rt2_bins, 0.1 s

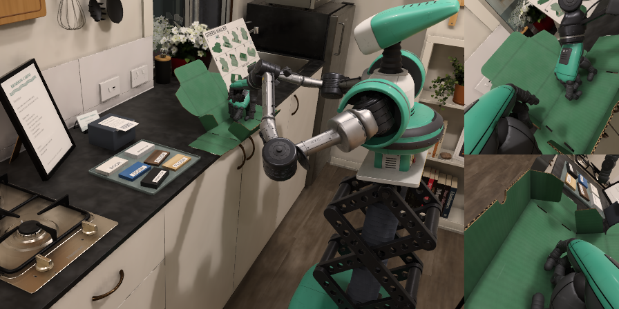R 562 -48 897, 0 -1 -100, 13 99 -1, 21, tips 17 21 105, 17 72 105, 6 44 73, -10 41 65, -21 39 59. L 501 96 1028, 14 -6 -99, -84 51 -16, 71, tips 15 12 123, 15 -104 124, 6 -44 74, -10 -40 66, -21 -39 60. Base. Camera -107 1498 1631, 37 -81 -46, -90 -44 6

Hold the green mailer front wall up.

0 128 128 128 128 128 128 193 128 128 128 128 128 128 128 128 128 128 128 128 128 128 128 128 124 130 126 126 141 64 128 128 128 128 128 128 128 128 128 128 128 128 128 128 128 128 128 128
